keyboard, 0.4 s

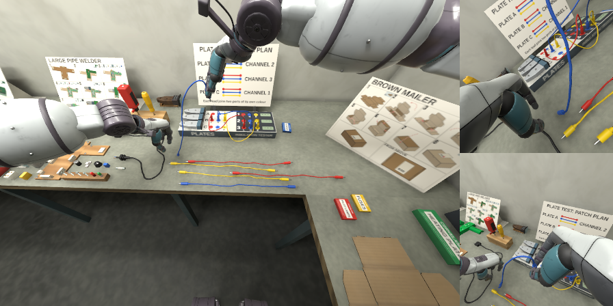R -65 252 466, -42 90 -12, -10 8 99, 0, tips 22 43 153, 25 69 155, 9 56 78. L -286 506 461, -2 100 -2, -24 -3 -97, 15, tips 21 -33 153, 23 -82 155, 9 -54 93. Base. Camera 1354, 0 78 63, 100 0 0

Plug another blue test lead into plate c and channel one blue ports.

L> d7 f4 s4 i2 e7 l1 x1
